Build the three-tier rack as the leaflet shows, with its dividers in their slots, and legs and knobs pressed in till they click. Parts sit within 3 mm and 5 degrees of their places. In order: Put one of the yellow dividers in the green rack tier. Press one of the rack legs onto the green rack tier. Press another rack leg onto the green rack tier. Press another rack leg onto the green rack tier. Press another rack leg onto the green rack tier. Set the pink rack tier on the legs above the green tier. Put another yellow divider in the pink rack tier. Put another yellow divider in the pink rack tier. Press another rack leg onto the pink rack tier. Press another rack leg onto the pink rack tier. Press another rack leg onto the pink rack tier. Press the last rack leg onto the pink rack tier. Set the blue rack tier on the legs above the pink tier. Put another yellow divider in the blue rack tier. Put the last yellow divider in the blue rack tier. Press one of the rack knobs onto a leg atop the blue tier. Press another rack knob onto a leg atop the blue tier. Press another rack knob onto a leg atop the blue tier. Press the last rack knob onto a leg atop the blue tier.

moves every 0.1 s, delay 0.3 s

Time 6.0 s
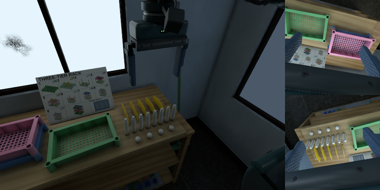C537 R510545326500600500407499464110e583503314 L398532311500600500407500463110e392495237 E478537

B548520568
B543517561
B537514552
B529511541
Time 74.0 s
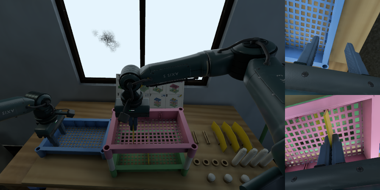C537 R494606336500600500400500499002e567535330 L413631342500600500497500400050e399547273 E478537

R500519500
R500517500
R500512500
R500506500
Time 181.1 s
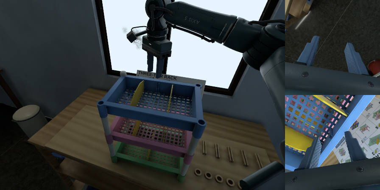C537 R519564366500600501450499586046e580527325 L398572287500600500501500400050e372523216 E478537

R547503474499497500500e544511472
R547504472499497500500e541510469
R547505470500497500500
R546507470500497500500
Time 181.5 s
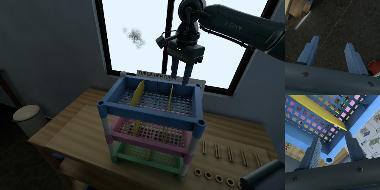C537 R541565355500600500447500585046e601530314 L398572287500600500501500400050e372523216 E478537

R543514471499497499500
R541522472499497499500
R535531476
R529539479500498500500
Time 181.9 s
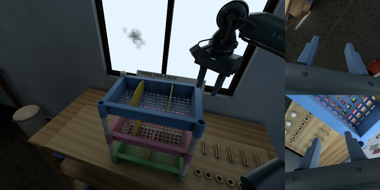C537 R561569341500600500443500582046e617537298 L398572287500600500501500400050e372523216 E478537

R524544481500498500500
R520546482499498500500
R516547481e509510467
R514547479500499500500e507508469
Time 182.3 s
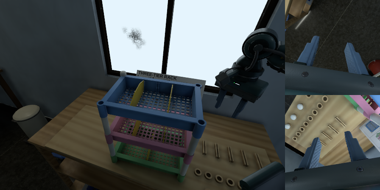C537 R574586331500600501440500580046e627544279 L398572287500600500501500400050e372523216 E478537

R510546476
R508546473500499500500
R506545472
R505545472500499500500e501500482
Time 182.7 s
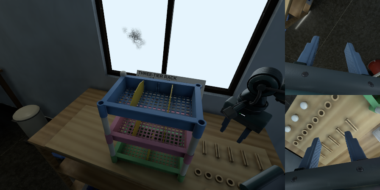C537 R581607322500600500439500579046e630547266 L398572287500600500501500400050e372523216 E478537

R505545472500498500500
R505545472
R505545472500499501500
R505541474e499492510
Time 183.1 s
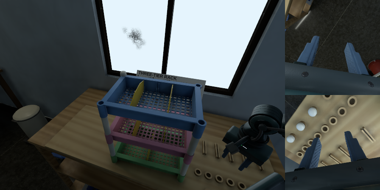C537 R583627309500600500437500578046e631546258 L398572287500600500501500400050e372523216 E478537

R504533479e498490517
R502523485e498493518
R500512492500499500500e499497511
R500504497
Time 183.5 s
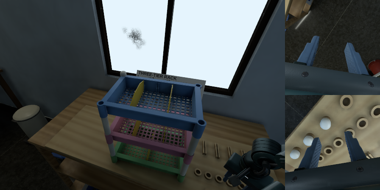C537 R586646297500600500436500577046e631542262 L398572287500600500501500400050e372523216 E478537

hold
hold
R500507500
R500514499e496500518
R500517499e495500524
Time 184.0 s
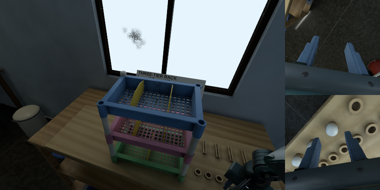C537 R586648296500600500435500576046e630542265 L398572287500600500501500400050e372523216 E478537

R499517499e495503523
R499515499e495506517
R500512499e497505514
R500507500
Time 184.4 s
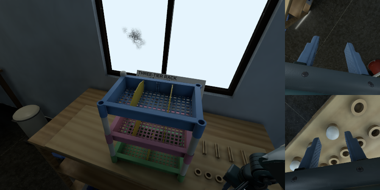C537 R586654295500600500435500576046e628543274 L398572287500600500501500400050e372523216 E478537

R500502500
hold
R500499500499501500460
R500500500499501500460
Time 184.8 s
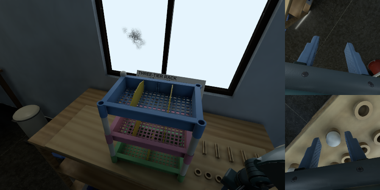C537 R586659295500600500435500576046e627544277 L398573287500600500501500400050e372523216 E478537

R500500500500500500460
R500500500500499500464
hold
hold
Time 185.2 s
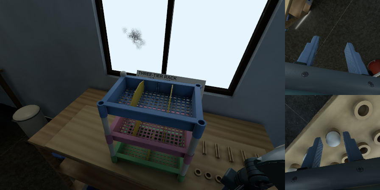C537 R586658295500600500436500577031e627544277 L398573287500600500501500400050e372523216 E478537

R500499500
R500496500
R500491500
R500484500e503490488 Le500500499
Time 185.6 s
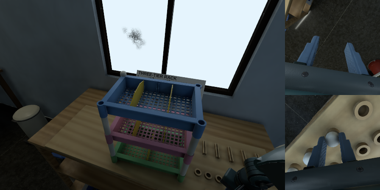C537 R586658295500600500435500576025e627544277 L398573287500600500501500400050e372523216 E478537

R500478501
R498471504500501500500
R496466510
R494459516
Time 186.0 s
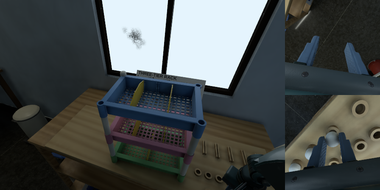C537 R586651295500600500435500576025e629540272 L398572287500600500501500400050e372522216 E478537

R492454521
R491451524500501500500
R492452524
R491451524e501505497
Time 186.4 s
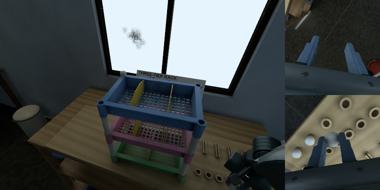C537 R583633302500600500436500577025e630535263 L398572287500600500501500400050e372522216 E478537

R490451524500501500500e500508505
R489451523e499509512
R487450521500501499500
R484451517500502499500
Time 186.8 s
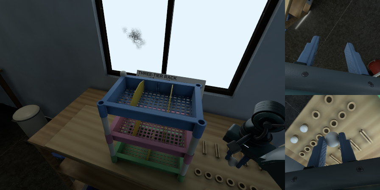C537 R578609314500600500437500578025e630536262 L398572287500600500501500400050e372523216 E478537

R481450515
R478450512500502500500
R475451510
R472453510500502500500
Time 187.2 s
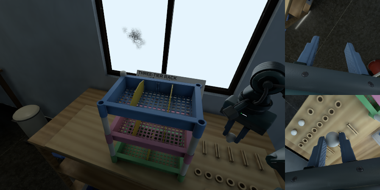C537 R572589320500600500439500579025e629539272 L398572287500600500501500400050e372522216 E478537

R468456510500502500500
R460464510500503500500e468496554
R453474511500503500500e463492553
R448483511500503500500e458488549
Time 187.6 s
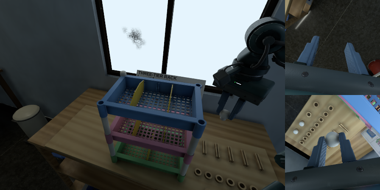C537 R560569324500600500441500580025e621541291 L398572287500600500501500400050e372522216 E478537

R445490510500504500500e458482541
R445495509500504501500e460475531
R445497507500503501500e458473526
R444498505501503501500e455479524
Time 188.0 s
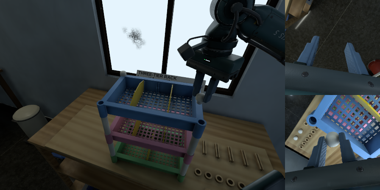C537 R535560329501600500445501584025e604536312 L398572287500600500501500400050e372523216 E478537

R444500504501503501500e454480520
R444501504500503500500e452479516
R445500504500504501500e451484513
R444500504500504501500e449490511
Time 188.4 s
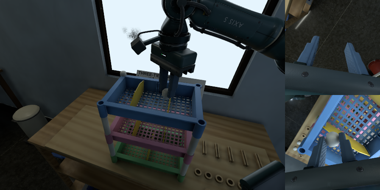C537 R513560331500600500449500586025e584526323 L398572287500600500501500400050e372522216 E478537

R444501503500503501500e448493508
R445503502500503501500
R450504501
R461504500501502501500
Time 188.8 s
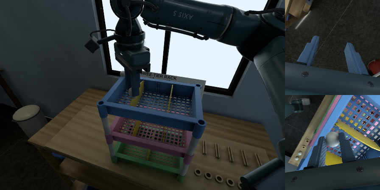C537 R489560333500600499453501588025e562520328 L398573287500600500501500400050e372522216 E478537

R474503500
R488501500
R497501500
hold
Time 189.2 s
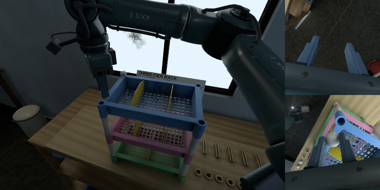C537 R472561333500600500456500590025e545520328 L398573287500600500501500400050e372523216 E478537

R500500500
R499500501
R498503503
R496507506500500499500
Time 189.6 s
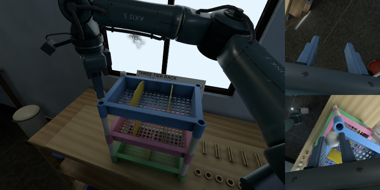C537 R471561333499600500456499590025e544520328 L398573287500600500501500400050e372523216 E478537

R494510508
R495511508
R497512505
R499512502
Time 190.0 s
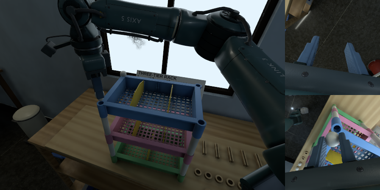C537 R469564335500600500456500590025e542521328 L398573287500600500501500400050e372523216 E478537

R499513500
R500514500
R500514500
R500514500499500500500
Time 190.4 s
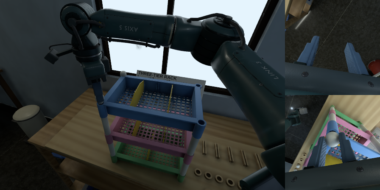C537 R468569336500600500456500590025e542524328 L398573287500600500501500400050e372523216 E478537

R500517500
R500521500
hold
R500521501
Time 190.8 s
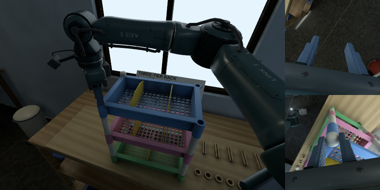C536 R468572337499600501456499590025e542525330 L398573287500600500501500400050e372523216 E478537

hold
hold
hold
R501511500
R501502500499500498510
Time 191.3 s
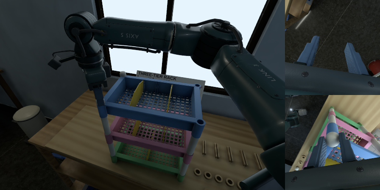C536 R468572337499600501456499590025e542526330 L398573287500600500501500400050e372523216 E478537

R501500500
hold
hold
R500498500
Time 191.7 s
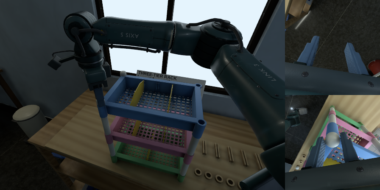C537 R469572336501600500456500590035e542525328 L398573286500600500501500400050e372522215 E478537

R500497501
R500493500
R500488500
R501485500500500500511
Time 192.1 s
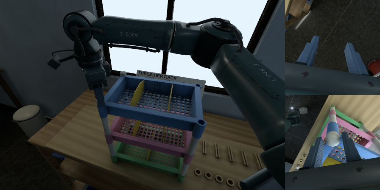C537 R469571336501600500456501590035e542525329 L398572287500600500501500400050e372522216 E478537

R507487500
R516490499500499500500
R530494499500498500500
R543499498500498500500e543499501
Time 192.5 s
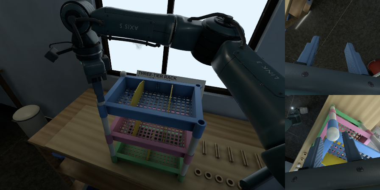C537 R470566336501600500456500590046e543522328 L398573287500600500501500400050e372523216 E478537

R551501498500498500500
R555501497500497500500
R557501497499497500500
R557501497499497500500
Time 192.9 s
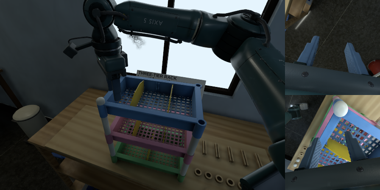C537 R487564335500600500454500589046e560522328 L398572287500600500501500400050e372522216 E478537

R556501497
R555502496500498499500
R556502495500497499500e549509475
R555501493500497499500e547509471
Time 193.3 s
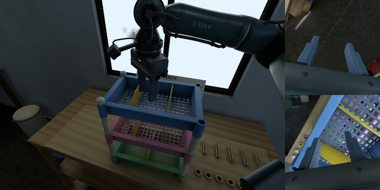C537 R512564334500600500450500587046e584526323 L398572287500600500501500400050e372522216 E478537

R555502491500497500500e545513467
R554504489500497500500e543516463
R554506488500497499500
R554509488499497499500
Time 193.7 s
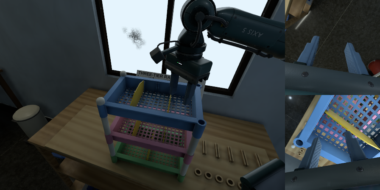C537 R536565331500600500446499584046e605531311 L398572287500600500501500400050e372523216 E478537

R551516488
R547525488500498500500
R540535489500498500500
R532542490500498499500
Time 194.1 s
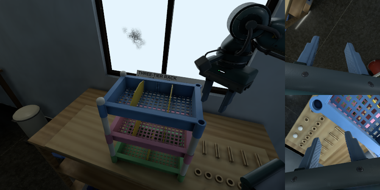C537 R559570325500600500443500582046e621539291 L398572287500600500501500400050e372523216 E478537

R528546490500498499500e511513458
R525546489e509511459
R524547486500499500500e506507460
R524547484500498500500
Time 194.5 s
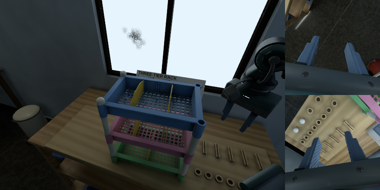C537 R575588320500600500440500580046e629546271 L398572287500600500501500400050e372522216 E478537

R523546484
R522546482500499500500e500499470
R522546480e499498473
R521545478500499500500e498499476
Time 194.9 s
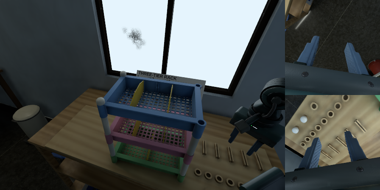C537 R586609313500600500439500579046e631547254 L398573287500600500501500400050e372523216 E478537

R519544474e498498476
R517544472501499500500e497497480
R516541472500499500500e498497484
R515538473500499500500e498499488
